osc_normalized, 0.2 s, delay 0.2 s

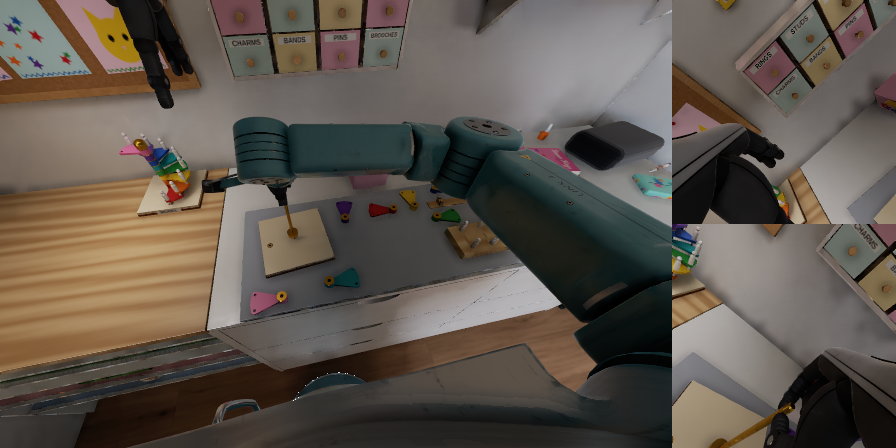R 503 18 183, 7 -1 -100, 99 -15 7, 0, tips 18 36 106, 19 53 108, 7 45 63. L 534 135 408, 0 0 -100, -100 0 0, 96, tips 15 12 123, 21 -106 124, 4 -106 125. Base. Head -12 52. Camera 131 -16 538, 60 -13 -79, -21 -98 0

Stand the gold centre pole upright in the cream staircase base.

[0.000, 0.000, 0.000, 0.000, 0.000, 0.000, 0.99, 0.000, 0.000, 0.000, 0.000, 0.000, 0.000, 0.000, 0.000, 0.000, 0.000, 0.000, 0.000, 0.000, 0.000, 0.000, -1.00, 0.000, 0.000, 0.000, 0.000, 0.000, 0.000, 0.000, 0.000, 0.000, 0.000, 0.000, 0.000, 0.000, 0.000]
